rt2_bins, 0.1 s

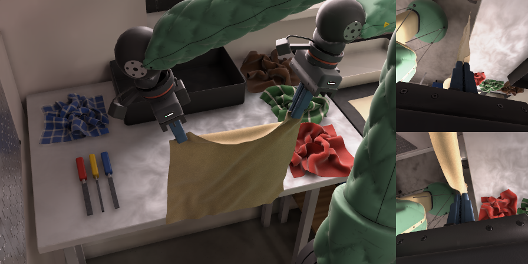R 435 245 291, -6 29 -96, 98 21 0, 2. L 383 488 290, 6 -29 -95, 98 21 0, 2. Camera -356 519 943, 75 -7 -66, -9 -100 0

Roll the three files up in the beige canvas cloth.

0 133 129 115 123 126 125 254 132 130 116 133 130 131 255
